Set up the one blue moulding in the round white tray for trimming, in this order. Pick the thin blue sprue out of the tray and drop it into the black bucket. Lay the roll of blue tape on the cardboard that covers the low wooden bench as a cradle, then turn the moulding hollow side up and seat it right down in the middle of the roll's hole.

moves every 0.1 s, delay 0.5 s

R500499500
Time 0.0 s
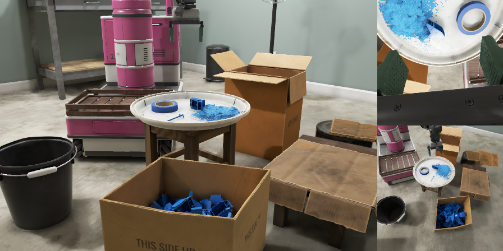C519 R500527566500600500400500504094e490475589

R500499500
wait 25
R499505500500502500500
R498513500500506500460
R498522499500510500460
R498530499500513500460
R497537499500516500476
R496541499500518500500
R497543499500519500500
R497543499500519500500
R497542499500518500500
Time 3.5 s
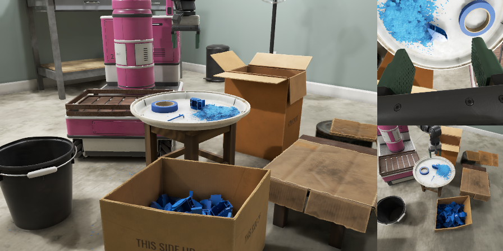C519 R499534566500600500401500515059e489480589

R497542499500518500500
R496542498500518500500
R496542498500518500500
R496541498500516499500
R495538497500512499500
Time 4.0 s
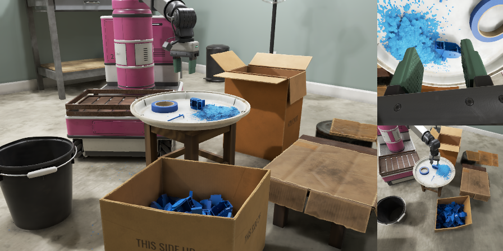C519 R498558566500600500412500548050e488500588

R494528496500506500500
R495518496500502500500
R497508498
hold
hold
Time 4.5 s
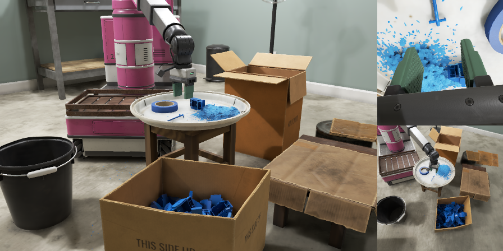C519 R496581565500600500431500573050e487522587

hold
hold
hold
R500498499
hold
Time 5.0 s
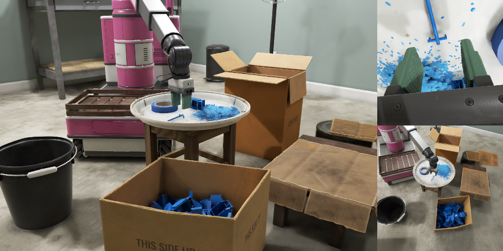C519 R494588563500600500434500575050e485530585

hold
hold
hold
hold
hold
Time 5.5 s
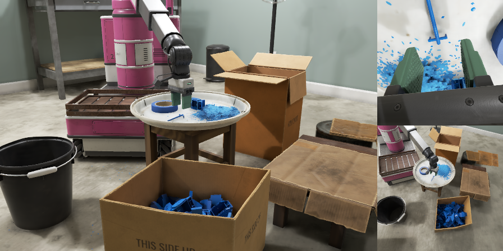C519 R494588563500600500434500575050e485530585

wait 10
R496499496500499500500
R491499492500498500500
R488501488500497500500
R487504486
R491509490500498501500
R497513496
R499515499500500500500
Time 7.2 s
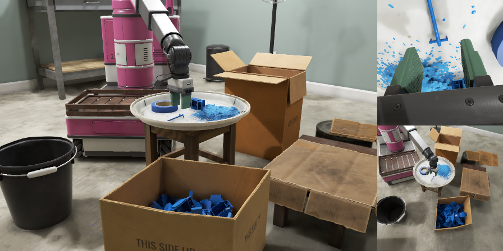C519 R493588562500600500433500575050e485530584

R499515500
R500513500
R500510500
R500506500
hold
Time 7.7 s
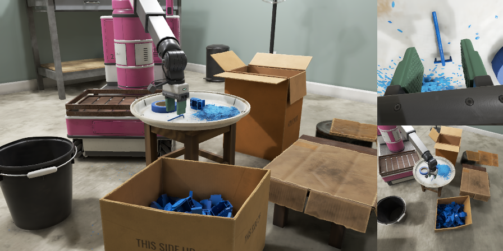C519 R489593557499600500431500572050e481533579

hold
R500499500500500500460
R500499500500500500460
R500499500500500500460
hold
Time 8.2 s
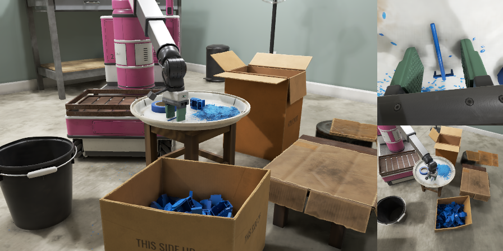C519 R489599557500600500431500573050e481539579

hold
R499499500500500500461
hold
R500499500
hold
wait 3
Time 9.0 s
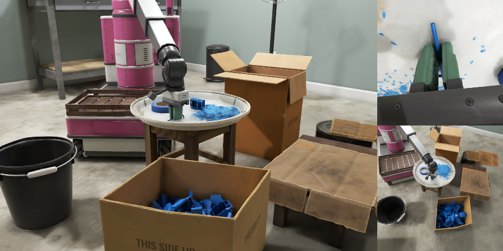C519 R489599557499600500431500573008e481540579

hold
hold
hold
hold
hold
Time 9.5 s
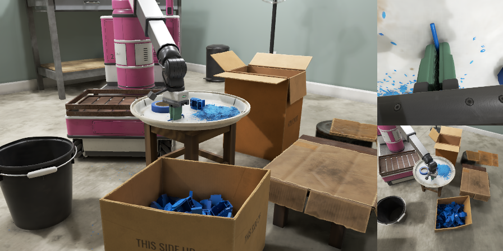C519 R489599558499600500431500573004e481540579

hold
hold
hold
hold
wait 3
R500491500
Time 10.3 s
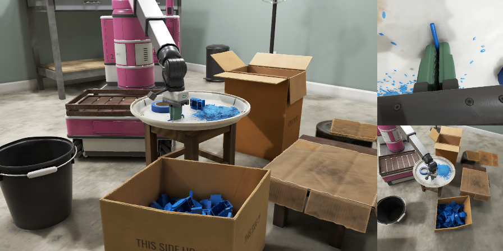C519 R489599558499600500431500573004e481540579

R499482500
R494471499500499500500
R486464497500498500500
R471468493500496500500
R457478489500494500500
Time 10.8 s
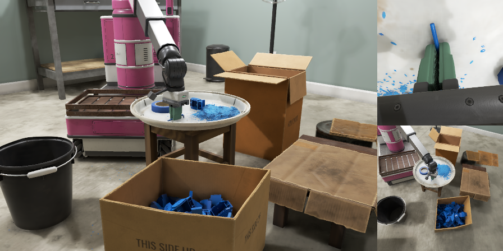C519 R489599558499600500431500573004e481540579

R449490487500493500500
R446497487500493500500
R446501487500493500500
R446504487500493500500
R447506487500493501500
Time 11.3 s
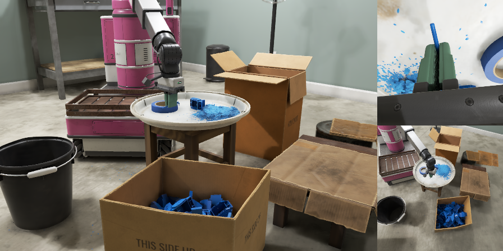C519 R482584556499600500429500570004e475527578

R448509487500493501500
R448512487500493500500
R448514487500493500500
R449516487500493500500
R450518488500493501500
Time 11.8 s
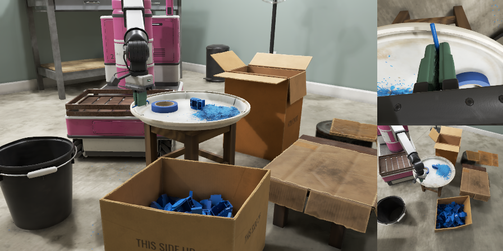C519 R454583549500600500420500560004e450525572

R450519488500493501500
R450518487500493500500
R450518487500493500500
R451519488500493500500
R450519488500493501500
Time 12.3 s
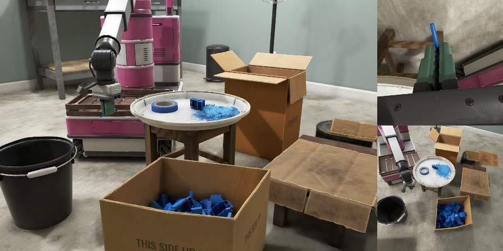C519 R425590542500600500413500549004e424532565

R450518488500493501500
R450518488500493500500
R451519488500493500500
R451520488500493500500
R453522488500493501500
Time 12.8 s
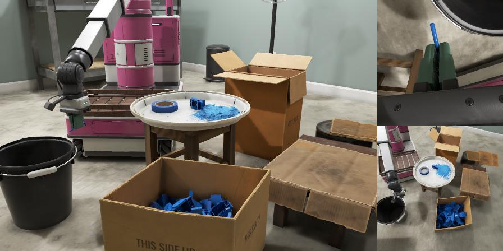C519 R398600535500600500407500537004e400542558

R463528491500494501500
R476533494
R488528497500499500500
R496519499
R500510501
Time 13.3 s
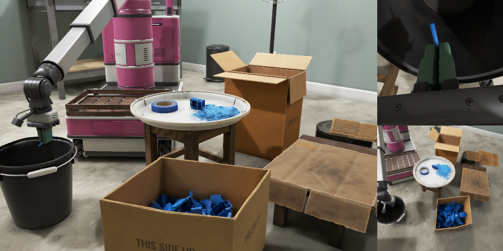C519 R371611528500600500403500524004e375552550

hold
R501499500
hold
hold
hold
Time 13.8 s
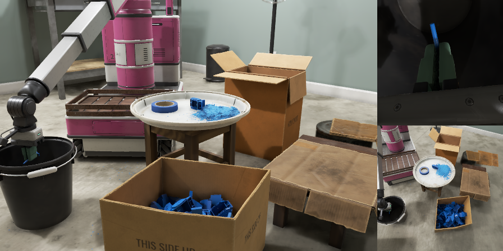C519 R359626525500600500402500518004e365566547

hold
hold
hold
R500499500500500500540
R500499500500500500540
R500499500500500500540
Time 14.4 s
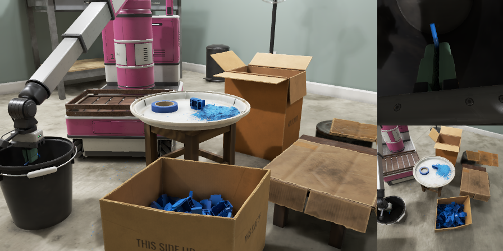C519 R359627525500600500402500518004e365567547

R500499500500500500540
R500499500500500500511
hold
R500498500
R500493500
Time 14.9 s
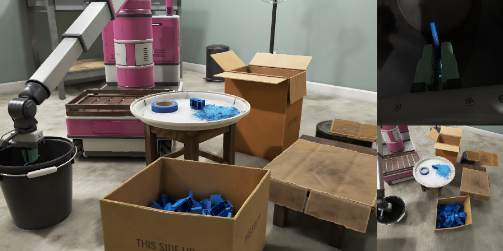C519 R359627525500600500402500518024e365567547

R501486500
R507476504500498500500
R515469509500496500500
R526470516500494500500
R536476522500492500500
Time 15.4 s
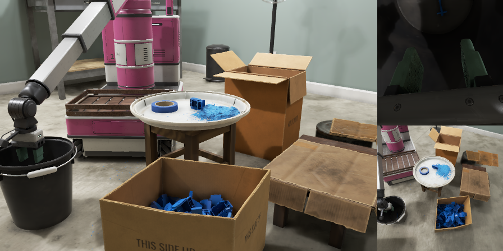C519 R359626525500600500402500518050e365567547

R542480525500491500500
R542481525500491500500
R542481525500491500500
R542481526500490500500
R543482526500490499500
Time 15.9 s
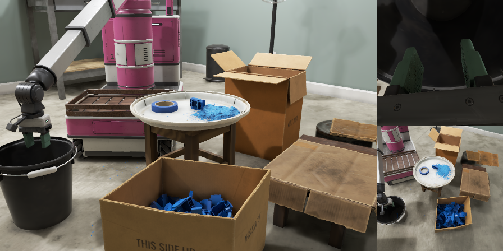C519 R368613530500600500401500511050e371555551

R542482526500491499500
R543481525500491500500
R543481525500490500500
R542482526500490499500
R542482526500491499500
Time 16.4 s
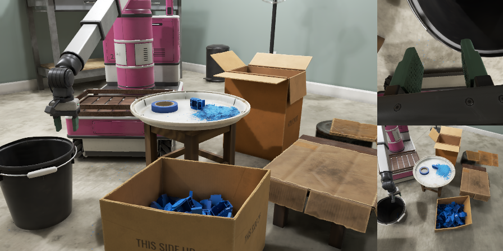C519 R391603544499600500400499493050e392545566

R542482525500491500500
R542482525500490500500
R543483526500490500500
R543484526500491499500
R544487526500491499500
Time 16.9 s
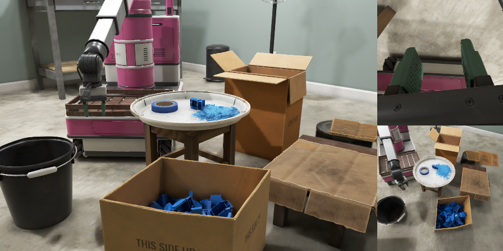C519 R414593559500600500403500476050e413535580

R544489526501490500500
R544491526501490500500
R544493526500491499500
R544496527500491499500
R545498527500490499500
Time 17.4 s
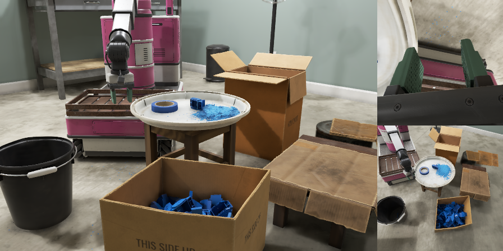C519 R437585573500600499409499459050e433527595

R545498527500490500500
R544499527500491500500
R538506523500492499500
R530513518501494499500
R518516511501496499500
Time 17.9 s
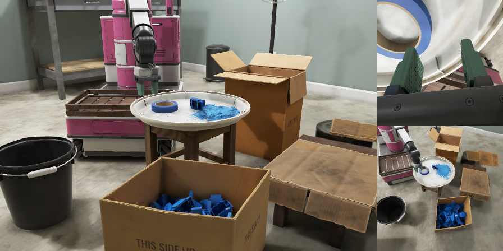C519 R462581588500600500418499443050e454522609

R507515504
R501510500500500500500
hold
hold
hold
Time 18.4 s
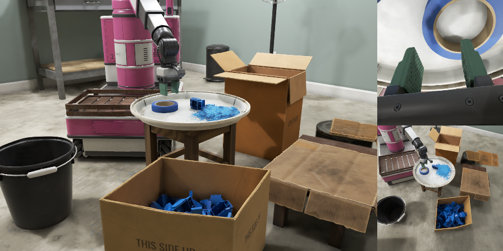C519 R482585600500600500427500431050e473524621

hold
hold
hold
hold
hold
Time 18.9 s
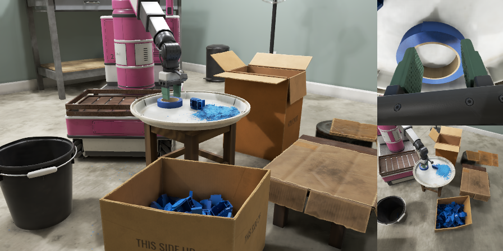C519 R483589601500600500428499431050e474528621

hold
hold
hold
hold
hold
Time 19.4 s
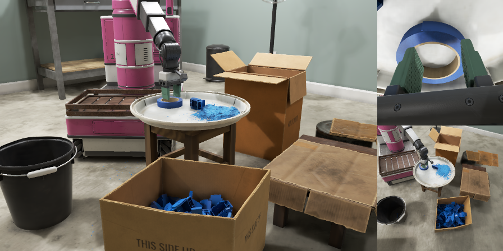C519 R483589601500600500428500431050e474528621

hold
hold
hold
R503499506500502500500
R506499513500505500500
